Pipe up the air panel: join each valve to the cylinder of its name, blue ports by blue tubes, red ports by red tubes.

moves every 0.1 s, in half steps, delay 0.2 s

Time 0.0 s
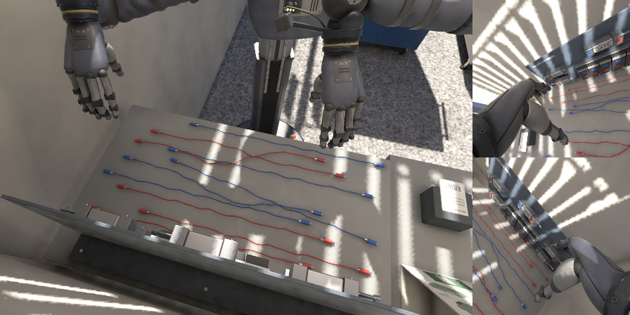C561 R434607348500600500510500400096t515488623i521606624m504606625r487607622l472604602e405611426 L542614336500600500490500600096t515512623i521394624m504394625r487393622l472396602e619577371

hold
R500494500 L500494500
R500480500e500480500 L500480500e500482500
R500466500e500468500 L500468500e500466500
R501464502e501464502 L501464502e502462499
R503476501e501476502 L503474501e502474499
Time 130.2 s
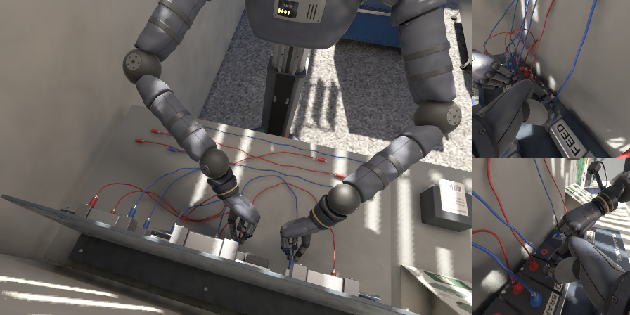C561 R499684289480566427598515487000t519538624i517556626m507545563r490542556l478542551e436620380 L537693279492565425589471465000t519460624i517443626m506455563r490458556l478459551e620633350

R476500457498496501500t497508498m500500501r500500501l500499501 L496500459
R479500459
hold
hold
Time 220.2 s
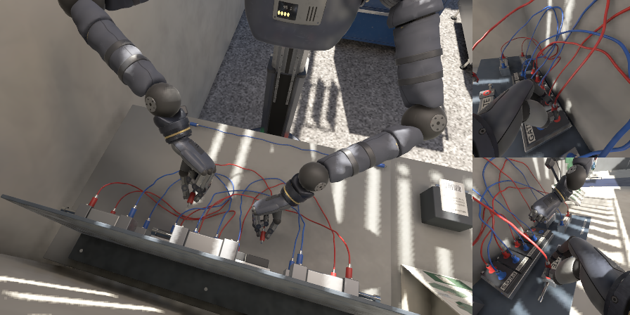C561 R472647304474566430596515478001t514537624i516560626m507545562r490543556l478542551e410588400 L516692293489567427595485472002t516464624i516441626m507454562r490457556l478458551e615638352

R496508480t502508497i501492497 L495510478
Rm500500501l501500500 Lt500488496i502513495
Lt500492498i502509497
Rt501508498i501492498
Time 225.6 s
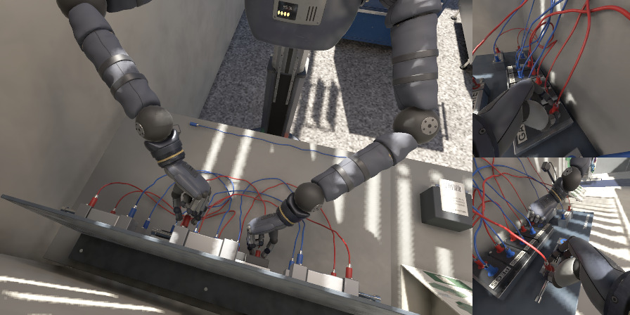C561 R470649294475567430597515479011t515529624i516566626m507543567r490542559l478539553e415585391 L513696283488564424595485472009t517470624i515435625m507456566r490459558l479460553e607636349

R507502515r500499505l500500502 L504504513m500500502r500500502l500500503
Lr500501503
Rm500500501l500500502 Lm500500502r500500502
Rm500500501 Lm500500502r500500502l501500502
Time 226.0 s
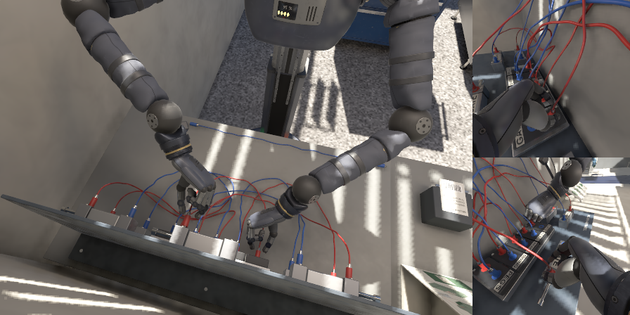C561 R472650297471564428596515475011t515529624i515565626m506543573r490540564l479539556e414590394 L514697287490563423596485475010t516471625i515435625m506457570r490460562l478461556e608640352

Rl501500502 Lm500500502
Lm500500502r500500502
hold
Lm500499502
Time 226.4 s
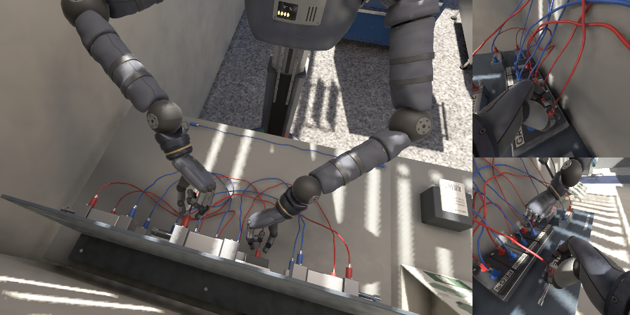C561 R472650297472564428596515475011t515529624i515565626m506543574r490540566l479539559e414590394 L514697286490564423596485476010t516471625i515435625m506457572r490460565l479461559e608640352

hold
hold
hold
hold
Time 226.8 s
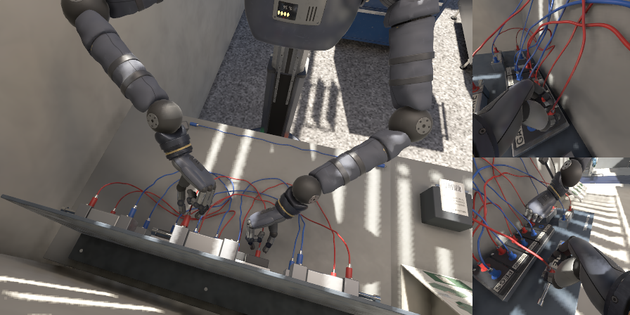C561 R472650297472564428596515475011t515529624i515565626m506543574r490540566l479539559e414590394 L514697286490563423596485475011t516471625i515435625m507456574r490460566l479461560e608640352

hold
R497498499t500505500i501493500 L500500500499500498500t499495500i500504500
hold
R497498499t500505500i501493500 L500498500t500495500i501505500
Rt499504500i500493500 Lt500495500i500505500
Rt499504500i500493500 Lt500495500i500505500
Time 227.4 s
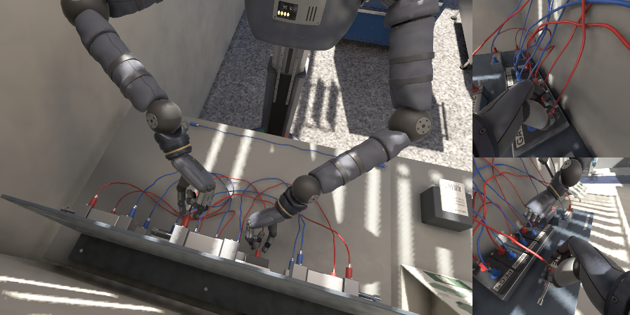C561 R471650297472564428596515475005t515532624i516560626m506544574r490540566l479539559e414589394 L514697286490563423596485475006t515468625i515438625m507456574r490460566l479461560e608640352

Rt500504500 Lt500495500i501505500
Rt500503499i501494498 Lt500495500i501505500
R497500499t501508497i501491497m500500498r500500498l500500499 Lt500496499i500504499r500500499
R496502493500496500500t501507497i501495498m500500497r500500497l500500497e504484492 L498502494502504499500t501492497i501508497m500500497r500500498l500500498
